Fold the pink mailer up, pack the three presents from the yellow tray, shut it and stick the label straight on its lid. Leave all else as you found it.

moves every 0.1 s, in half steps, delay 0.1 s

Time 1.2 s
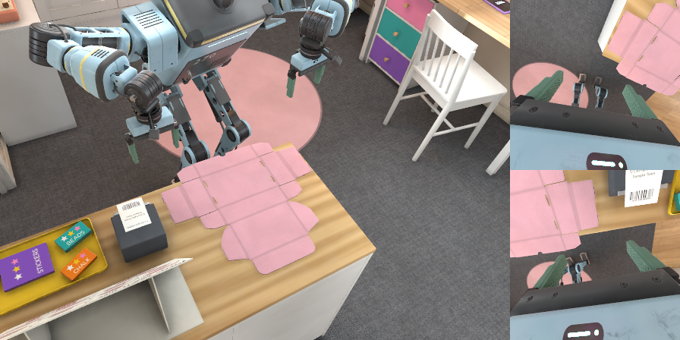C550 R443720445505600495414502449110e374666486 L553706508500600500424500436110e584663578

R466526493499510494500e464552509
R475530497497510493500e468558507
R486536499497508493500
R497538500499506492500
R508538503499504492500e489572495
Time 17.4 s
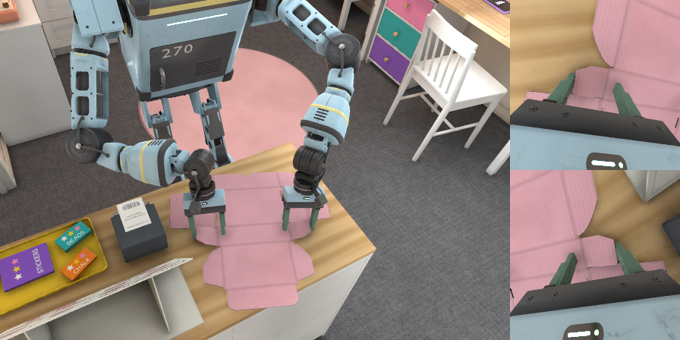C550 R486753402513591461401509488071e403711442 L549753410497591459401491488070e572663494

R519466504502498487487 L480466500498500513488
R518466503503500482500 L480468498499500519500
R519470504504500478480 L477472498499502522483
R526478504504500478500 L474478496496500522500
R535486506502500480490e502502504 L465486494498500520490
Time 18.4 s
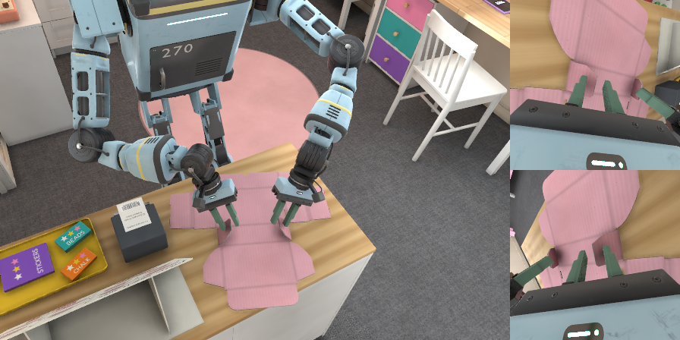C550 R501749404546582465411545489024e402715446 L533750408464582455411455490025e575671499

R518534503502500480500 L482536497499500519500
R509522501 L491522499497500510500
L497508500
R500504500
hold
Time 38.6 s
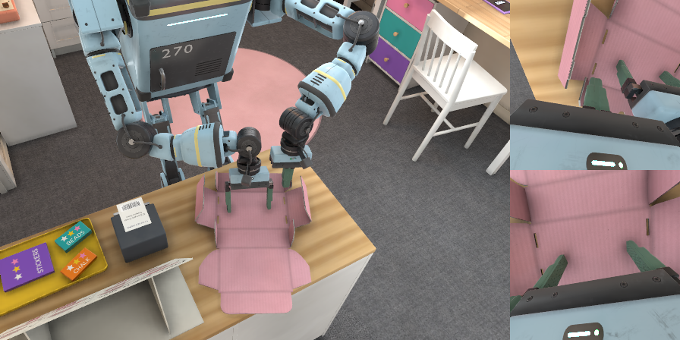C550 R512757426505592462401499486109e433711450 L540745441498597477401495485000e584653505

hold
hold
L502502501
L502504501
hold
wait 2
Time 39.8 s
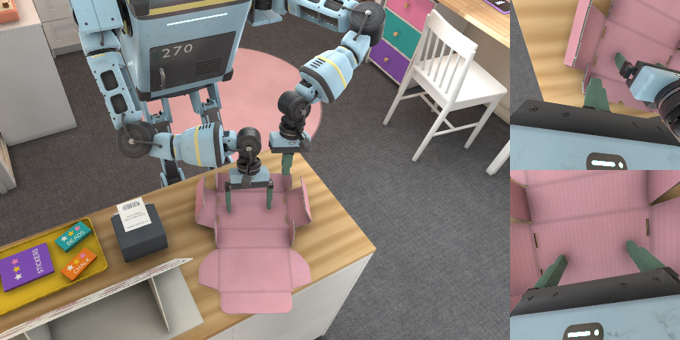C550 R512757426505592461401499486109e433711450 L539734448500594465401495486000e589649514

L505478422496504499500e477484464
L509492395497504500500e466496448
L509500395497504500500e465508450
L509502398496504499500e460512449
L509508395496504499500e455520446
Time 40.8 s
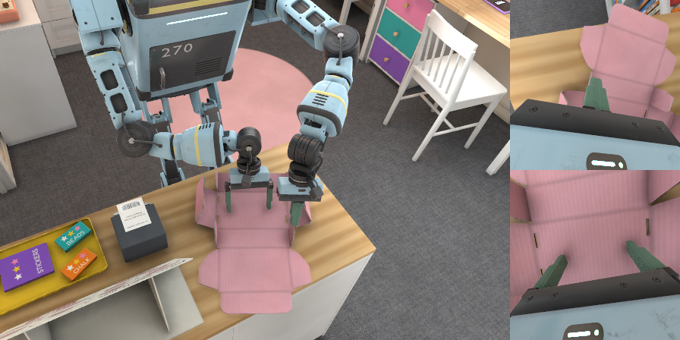C550 R512757426505592462401499486109e433711450 L544741395498591459400495494000e565660488

L504580456496504499500
L502560480
hold
L504504498
hold
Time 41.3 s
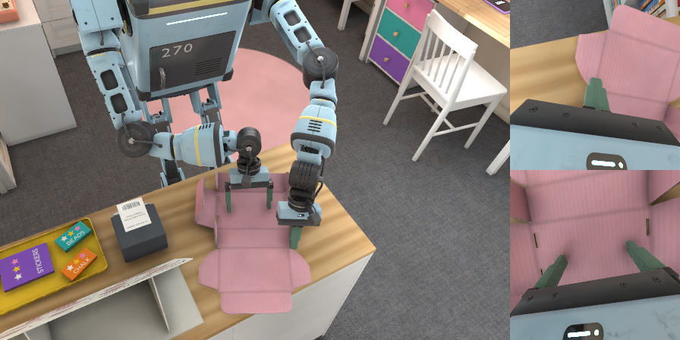C550 R512757426505592462401499486109e433711450 L545750392498591458400495495000e556671485

hold
hold
hold
L501502516502500501500
L501500530504498501500e532478513
L501482543e546460518
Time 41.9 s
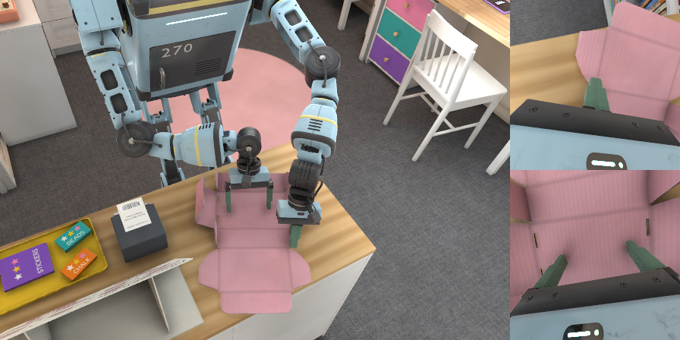C550 R512757426505592462401499486109e433711450 L545750395498591458400495494000e560669486

L499466553504500501500
L496468564506500502500
L494480567504500501500
L493500564501500498500
L498514558498500499500
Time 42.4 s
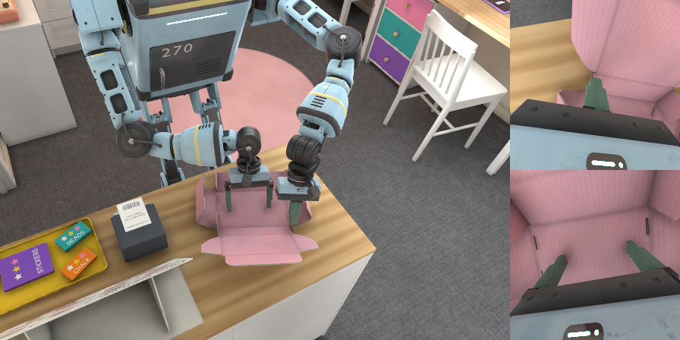C550 R513757427505592462401499485109e433711450 L543742409498591458400495494000e573658494

L498524550497500500500e525496523
L500532544
L500532527
L502528511504498501500
hold
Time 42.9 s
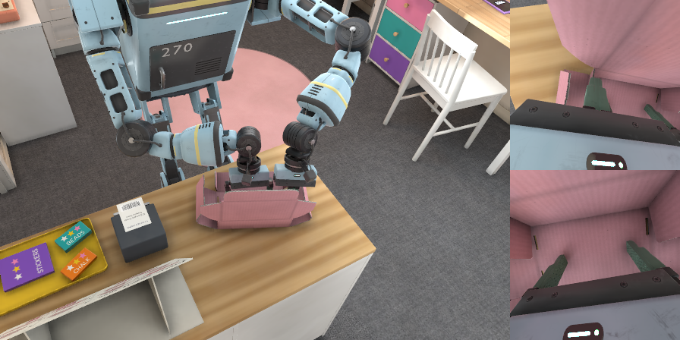C550 R513757427505592462401499485109e433711450 L542743417498589455400495494000e578656499

hold
L503522502
L500520507
L500522510
L500522510
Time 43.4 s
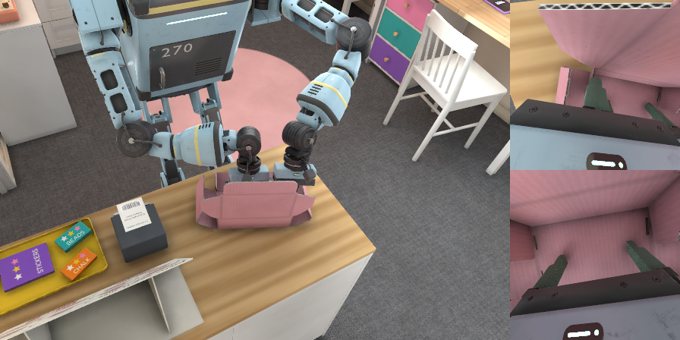C550 R513757427505592462401499485109e433711450 L542743419498589455400495493000e579656500

hold
hold
L501516498
hold
hold
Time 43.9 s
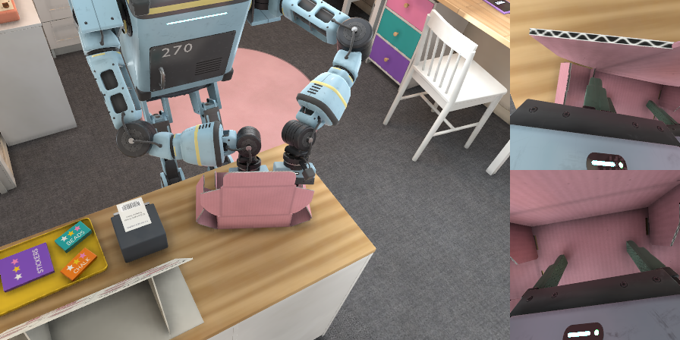C550 R513757427505592462401499485109e433711450 L542744421498590456400495493000e579657500

R496474505494510498500
R495432514488510499476
R497418518489486505500e502480480
R493438520495460514479e493472468
R487452518496448519500
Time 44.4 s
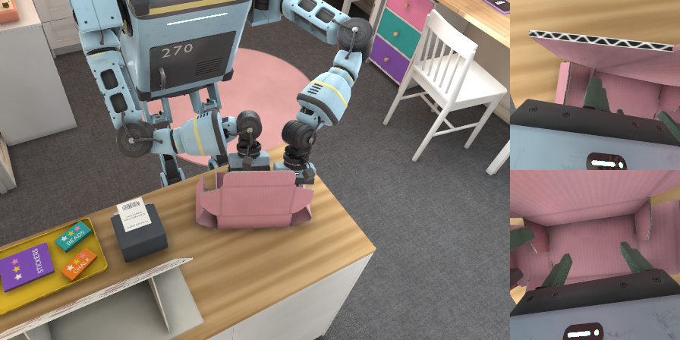C550 R511743431506590456404494474083e432708446 L542744421498590456400495494000e580657500

R482456519495446521500
R472460522496444522500
R466466523498446520497
R460472521498446520500
R456478520496446522500e461474465
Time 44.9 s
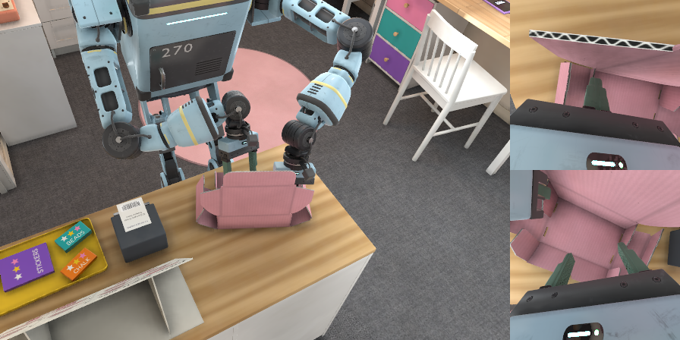C550 R503732437512590457432476431080e425702438 L542744421498590456400495494000e580657500

R452488519496446522500
R448496517498446520497
R448508514498446520500
R451520509498444520497
R462536505498446520500
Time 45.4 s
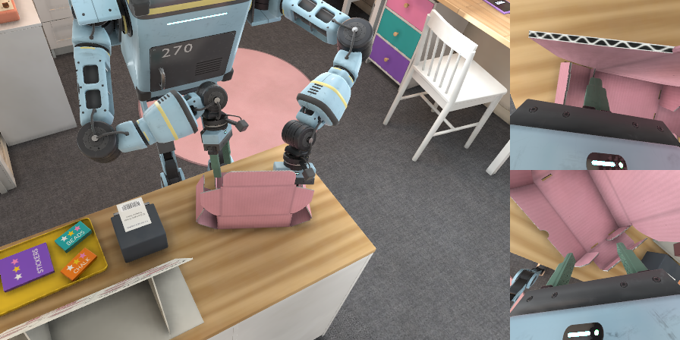C550 R488732442517591462487464408074e412696430 L542744421498590456400495494000e580657500

R474542498496450519500
R488528496499468512500
R497510498
R500504500
hold
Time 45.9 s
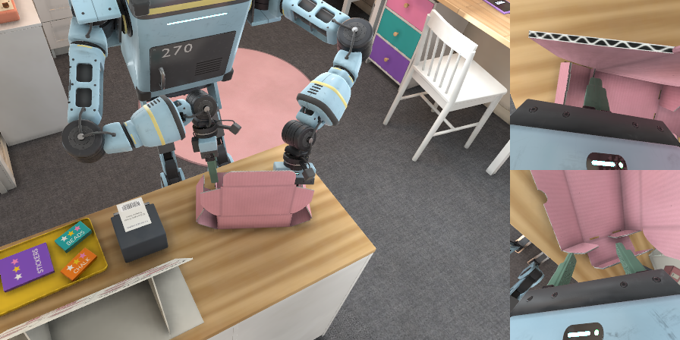C550 R486737442517592465508463407074e407694429 L542744421498590456400495494000e580657500

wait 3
R502504497
hold
R501502498
hold
hold
R502512487500498500500
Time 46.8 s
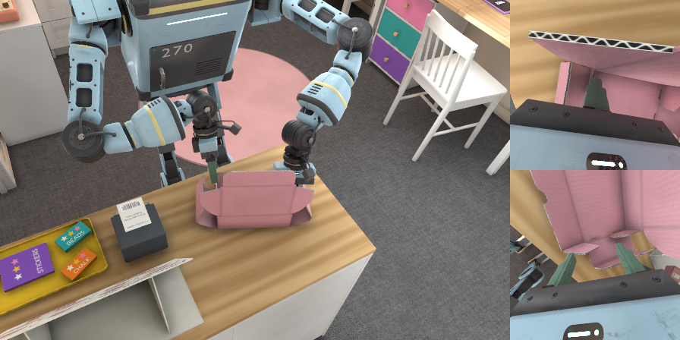C550 R486737442517592465508463407074e407694429 L542744421498590456400495494000e580657500

R503522472503496500500
R503516462e486488492
R501510454500500503500
R504516451502500504500
R504522451506500502500
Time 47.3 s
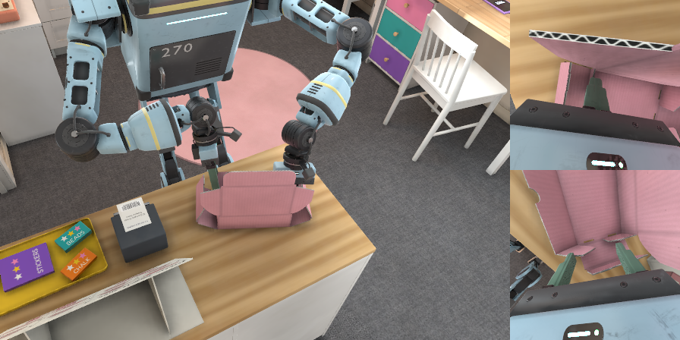C550 R488738433518594470510468406074e404691427 L542744421498590455400495494000e579657500

R501532451518502503500
R499542450530502507500
R498550462537500510500
R498552476536500509500
R499542492523500506500
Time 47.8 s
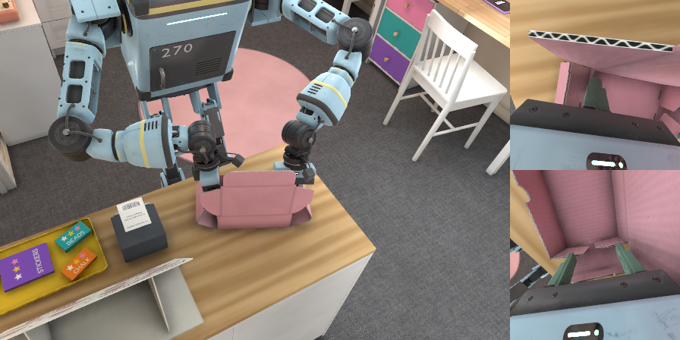C550 R488742424515599499510497401073e403689426 L542744421498590456400495494000e580657500

hold
L501514496
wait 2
R496522505 L504508495500498500500
R496518505 L506502495500496500518
L508500496
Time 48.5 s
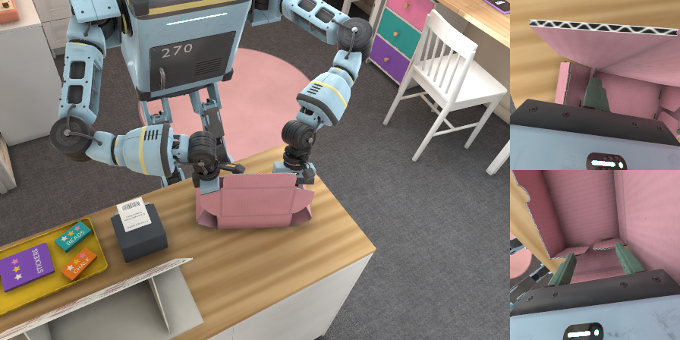C550 R488743424515599503510501401073e403690426 L542744420499590456400495492000e580657500

L505504496
hold
L507504500
L505474504498500499500
L504442508494500501513e516464519
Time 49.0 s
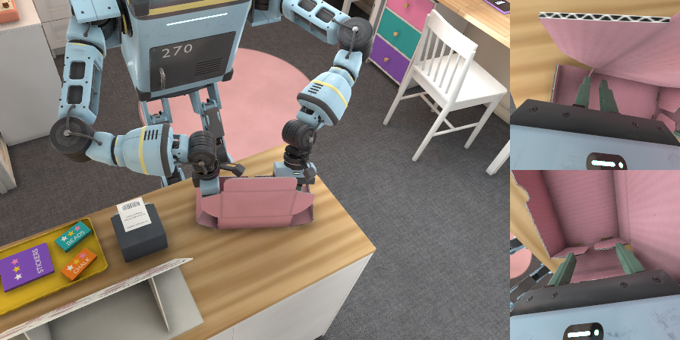C550 R488743424515599503510501401073e403690426 L543742420499590456400495492018e581655502

L501436508499500512500
L503450512506502522529
L510462517510502527500
L516470519511502530540
L522490514511504530540
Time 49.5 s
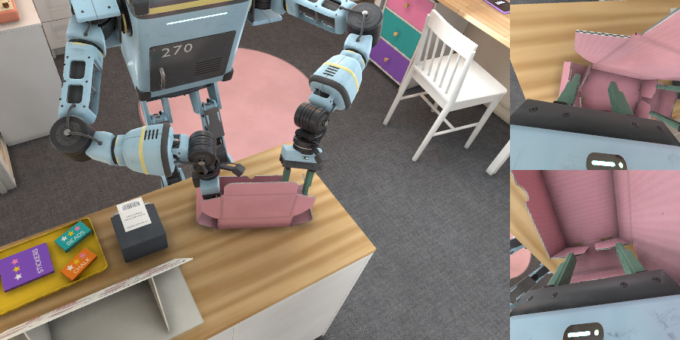C550 R488743424515599502510501401074e403689426 L545727424481589459403476492068e587649510

L527512507510504527532
L519514501505502516500
L507506500
hold
hold
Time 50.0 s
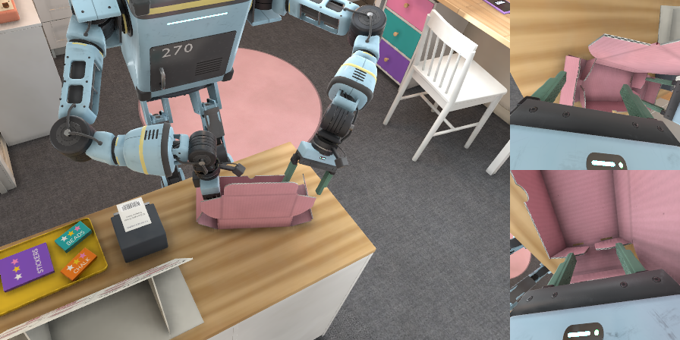C550 R488743424515599502510501401074e403689426 L549729425469588463407464493100e589654514

hold
hold
hold
L498502499
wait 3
L507538490e492518487
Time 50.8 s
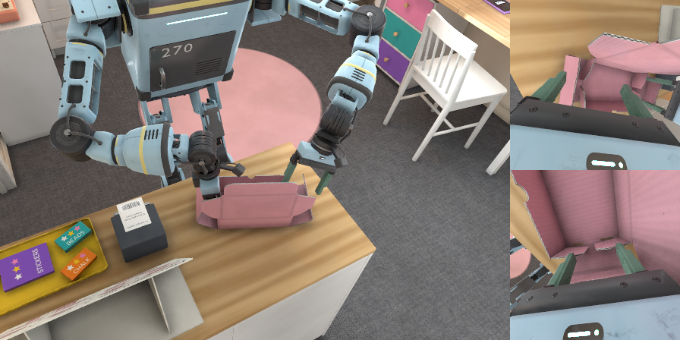C550 R488743424515599502510500401074e403689426 L548729425470588463407465492100e589654514

L511576481e483540475
L514590478e479554475
L515582476e476554478
L509562484499498502500e482542484
L499536492
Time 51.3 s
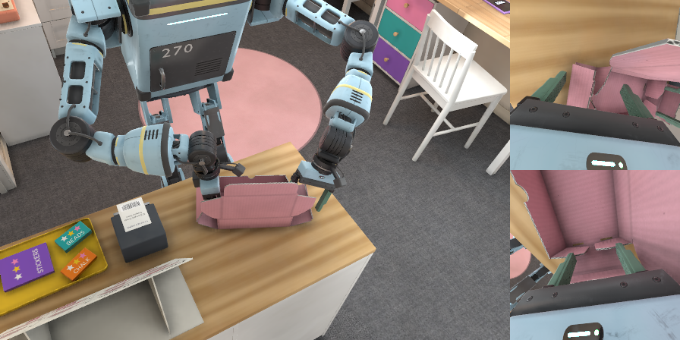C550 R488743424515599502510500401074e403689426 L551748421469588464407464492100e584666508

L486512495499500502500
L474494496498500503503
L472480497498500506500
L477468498499500509495
L477464498498500513500
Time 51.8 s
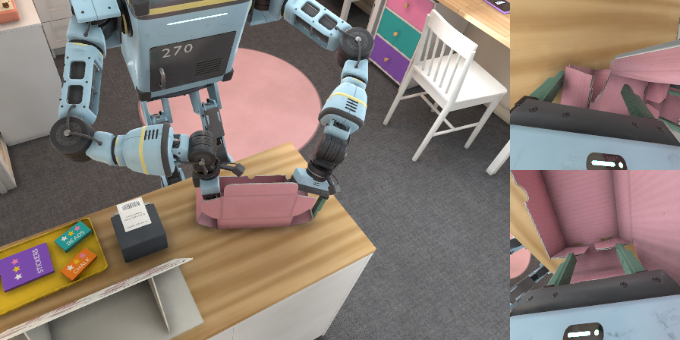C550 R488743424515599502510500401074e403689426 L546746420465586462409460492098e584666507

L474468498497500518495
L475476497496498522500
L477482498496498522496
L478488499496500519500
L480494498497500515496
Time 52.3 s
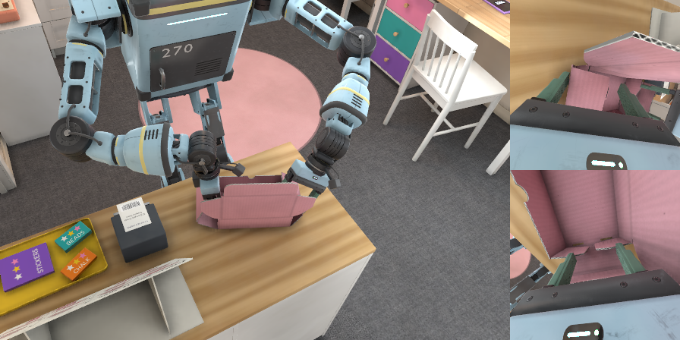C550 R488743424515599502510500401074e403689426 L540740419451577459417444493090e585670511

L491502499
L506508499499500502484
L512514501499498494500e500494500
L512516501499498487482e501482496
L510522500498496472500e497460480
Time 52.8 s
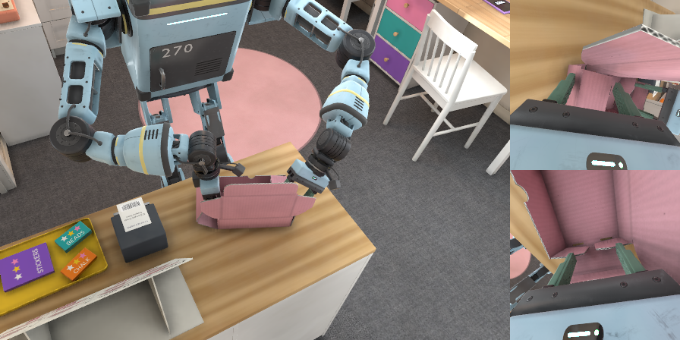C550 R488743424515599502510500401074e403689426 L541742419453577457416446493056e585669511

L507528500496496458482
L507524500494496456500
L504522501493494465500
L503514500494496481497
hold
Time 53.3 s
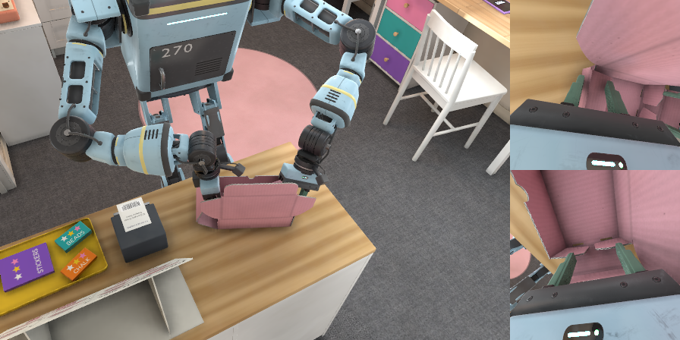C550 R488743424515599501510500401073e403689426 L541746419480585451404473492037e582658504

hold
hold
L504510501501500496500
L506518502497498483500
L508528503495498469497
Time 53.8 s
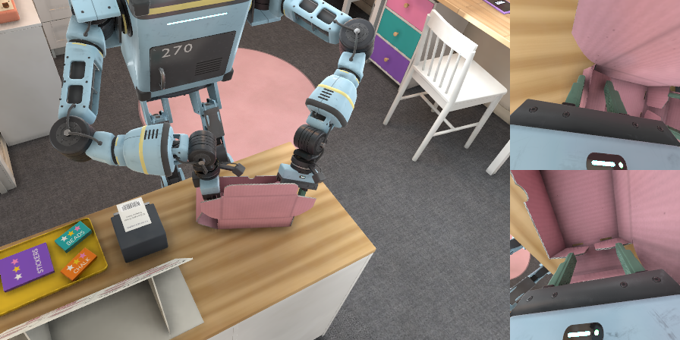C550 R488743423515599501510500401073e403689426 L541748419485585450403478492036e581659503

L508542503497498463500
L507548500500498463500
L514540501502498470500
L526520502504498478466e486502485
L529510501e493494493
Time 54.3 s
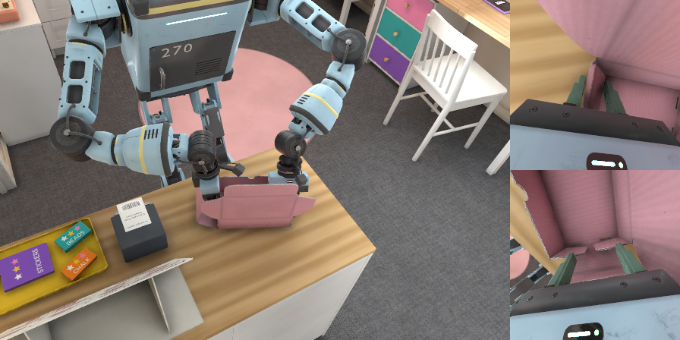C550 R488743424515599501510499401073e403690426 L541755420506585448400503493030e576663498

L524508500
L520506500
L516508499501498496500
hold
L513506499502498494500
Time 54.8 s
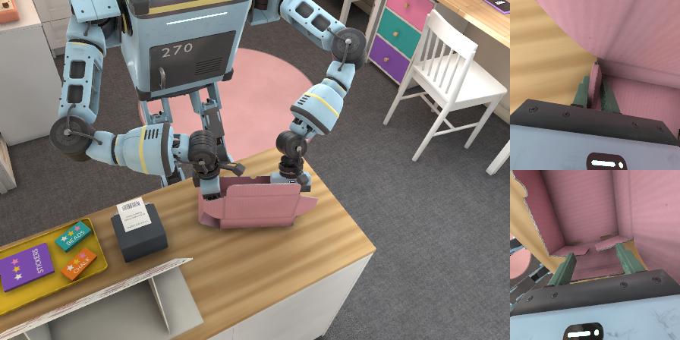C550 R488743424515599502510500401073e403689426 L544755420506585448400502493018e577663499

hold
hold
hold
hold
L492484497501498513500
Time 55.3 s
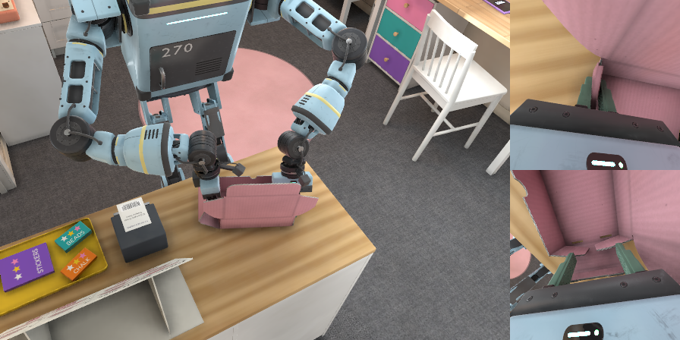C550 R488743424515599502510500401073e403689426 L545755420506586449400502492011e577663499

L482464497499500532527
L480460498502502538500
L488468499507502537500
L500486497505500524500
hold
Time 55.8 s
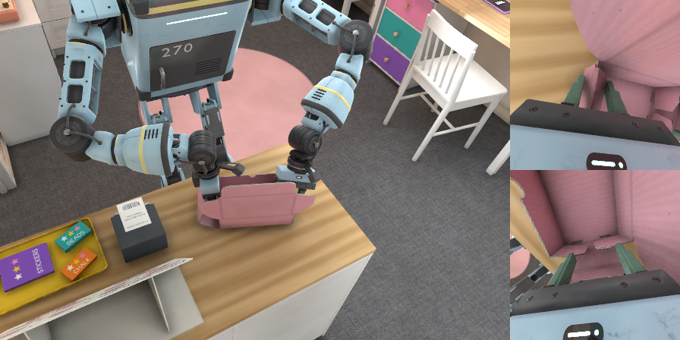C550 R488743424515599501510500401073e403689426 L542748420483585451403476492038e581658503

L501500498
hold
hold
hold
R499520504
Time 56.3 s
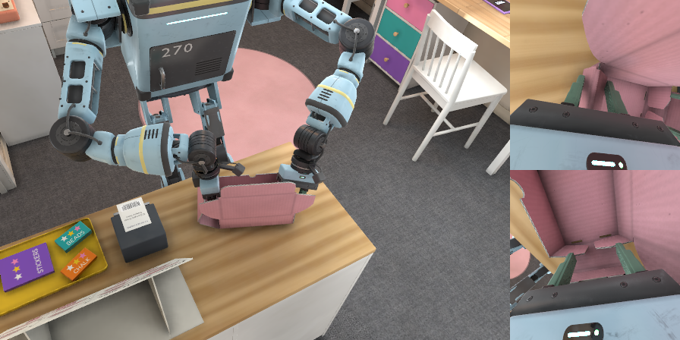C550 R488743424515599501510500401073e403689426 L542747420481585451404474492038e582658503

R502520501500500503492
R500522503
R500520503499500502493
hold
R498516503
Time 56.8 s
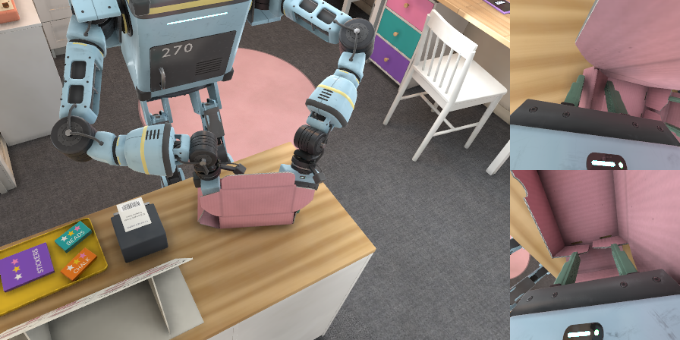C550 R489744424514599501510499401058e404690427 L542747420482585451404474492038e582658503

hold
hold
L502512501496500485500
L502524501493498468493
L502540501497498463500
L503546500500500466500
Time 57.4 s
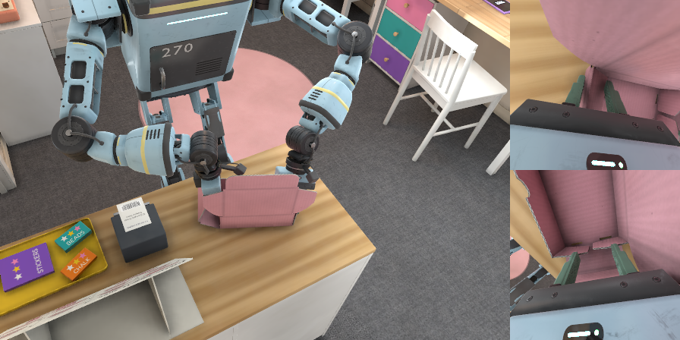C550 R489744424515599501510499401058e404690427 L542753420500586448400495492031e579661501

L508534499502500474500
L517514500501500481469
L519502501
L510500500
L504504501501498498500
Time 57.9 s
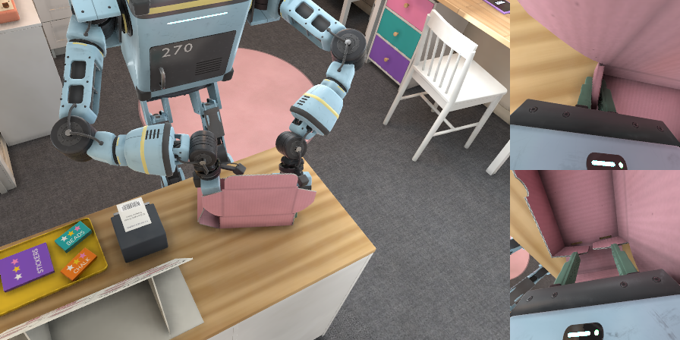C550 R489744424515599501510499401058e403690427 L545755420508585449400505493010e577663499

L503504500501498498500
hold
L503504500
hold
hold
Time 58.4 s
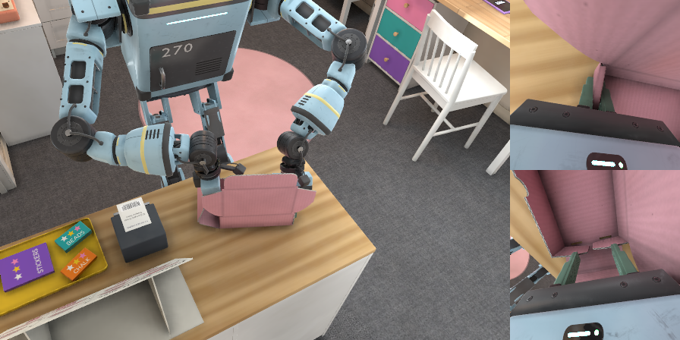C550 R489744424515599501510499401058e403690427 L545755420507586449400504492008e577663499

hold
hold
R498512503 L501504498489500502500
R498508503 L500508500478500506509
R496508502 L500510497476500502500
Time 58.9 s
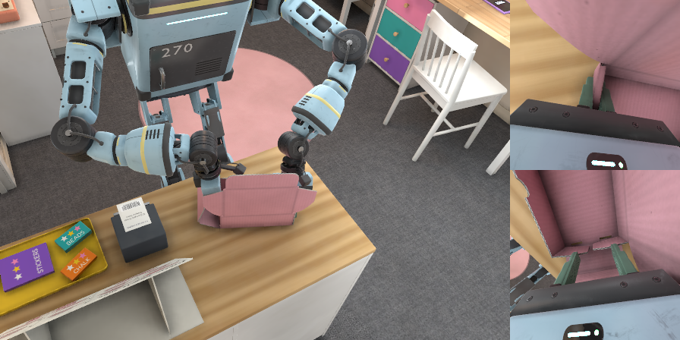C550 R489743424515599501510499401058e404690427 L545756420505581442400500491009e579666502

L500514500483502500500
L500524500488500499500
R496508502 L500530500488500499500
L499530502
L500526503493502500505
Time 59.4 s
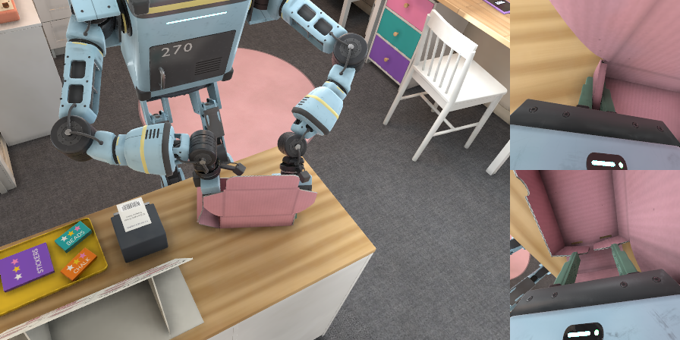C550 R488743424514599501510500401059e404690427 L545757420506578438400501491010e580670504

L500512503493502500504
L500498503e507504510
L499496502
hold
L497496498
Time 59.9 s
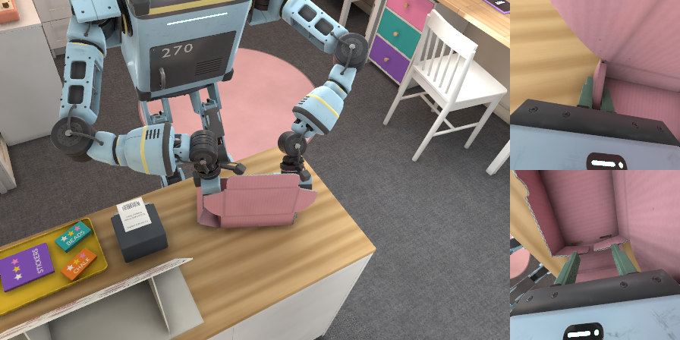C550 R489743424514599501511499401058e403690427 L545756420507578438400500490009e580670504

hold
R498510499502500501500
hold
L497498498494504501500
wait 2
R496476505478500499500
R494446508459504495516
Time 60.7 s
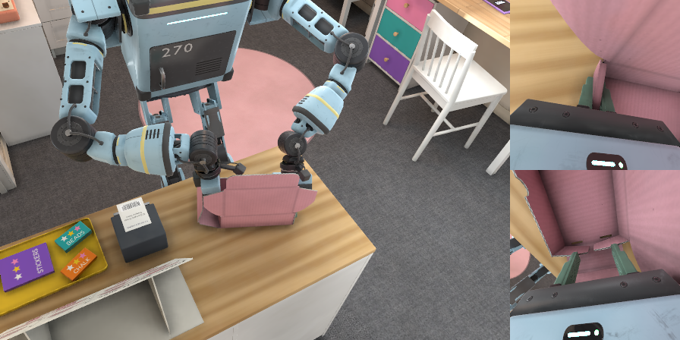C550 R488743424514599499510498401059e403689426 L545756420506578438400500491009e581670505

R497444508475528487500
R498462506502554480516
R499474502515566476500
R498476499516566475504e480516508
R497476498516568475500
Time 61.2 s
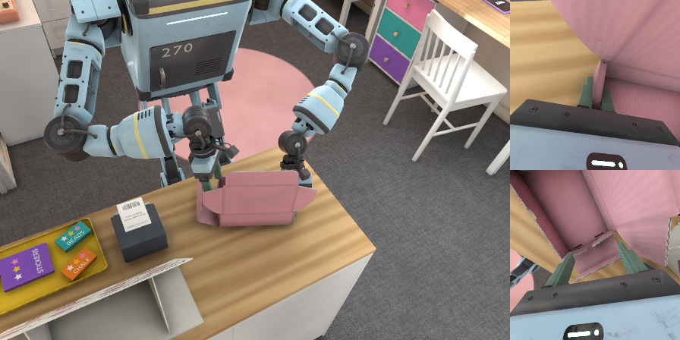C550 R487731426523596482469489406082e398691427 L545756420505577436400500492009e581670505

R495476494516566475504
R492480487516566475500
R490488483516566475505
R490498480516566475500
R488506479516566475508
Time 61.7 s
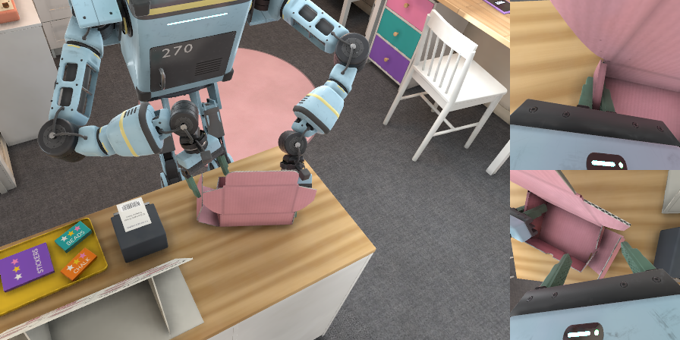C550 R485726423533591477419515443091e392697432 L545756420505577436400500492009e581670505

R488512482516566475500e477528525
R491516486515562476500
R493512493509540484500
hold
hold
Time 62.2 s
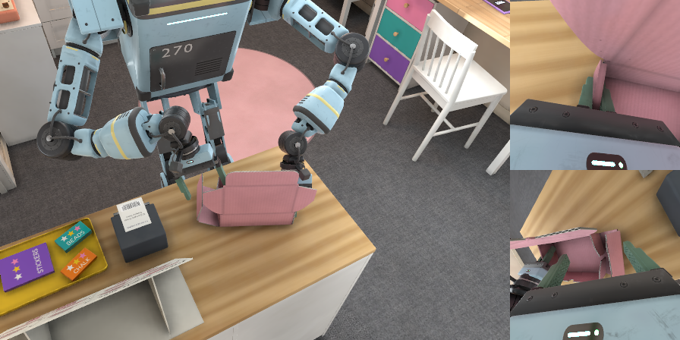C550 R482729419537588470407536491099e388703437 L545756420505577436400500492009e581670505

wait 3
R500500500
hold
hold
R502536497500502500500
R504572491
R505586489500502500500
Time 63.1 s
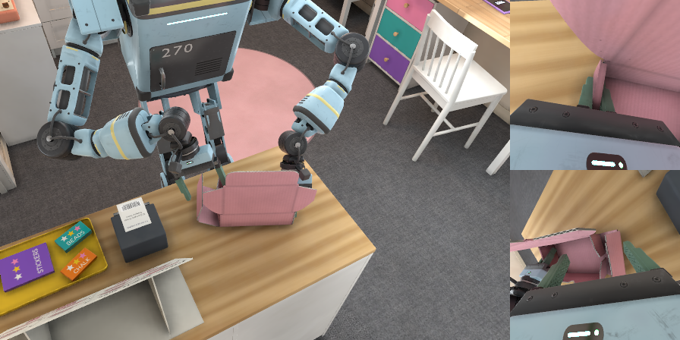C550 R483734418537588469407536491099e388706440 L545756420505577437400500492009e581670505

R504580491500504500500e499520519
R502562494
R504536495
R516512499500500497500
R529494501501500496503
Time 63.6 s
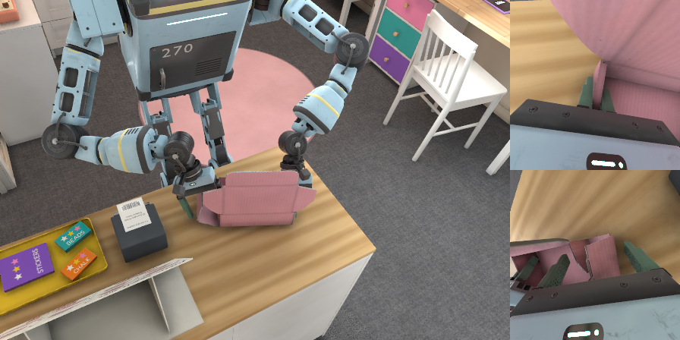C550 R484750416536588469407536493099e388710443 L545756420505577437400500492009e581670505

R530478502500500493500
R523468502499500492495
R523464502498502486500
R526466502500502483491
R525474503500500480500
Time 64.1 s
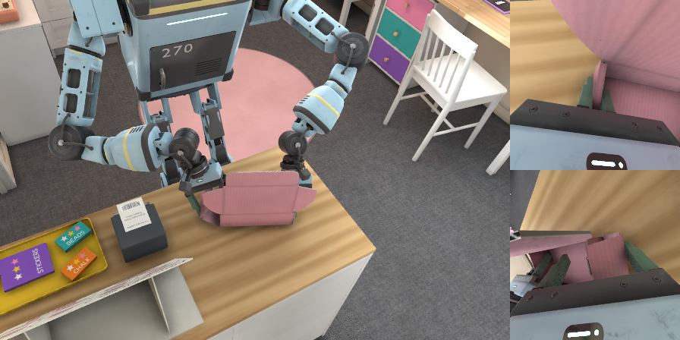C550 R492742417545583468411546493094e392710443 L545756420505577437400500492009e581670505

R523480502500500480496
R520488502500502483500
R520494502501502486496
R509502501499500492500
R493508500500500497484e487498501
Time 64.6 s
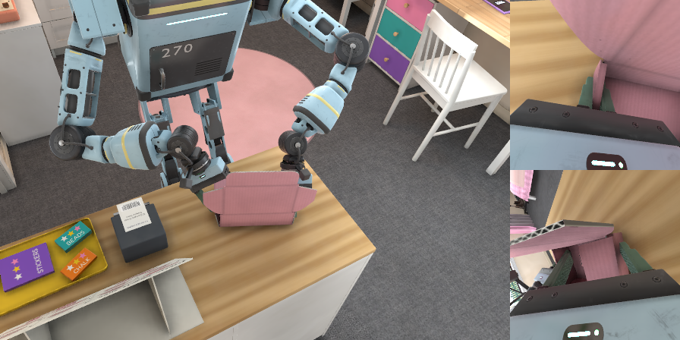C550 R497739417556576467418557494086e391712445 L545756420505577437400500492009e581670505

R487512498499500504500e491496496
R488514499496502512482e505498496
R493522500490504527500e533498492
R496526499489504539481
R496526499486504539500
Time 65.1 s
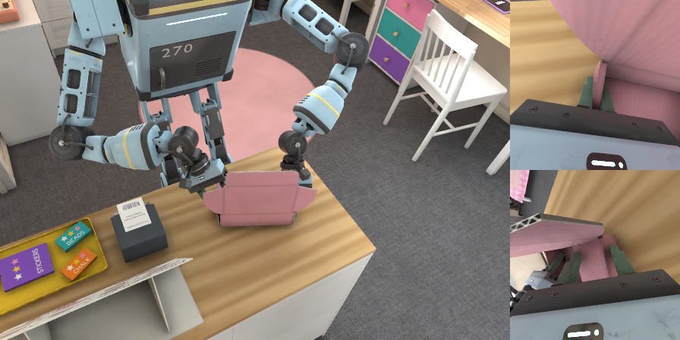C550 R494744417541583461409541493041e396711443 L545756420505577437400500492009e581670505

R496522499485504534500
R498514499492504519500
hold
R500502500499500502500
hold
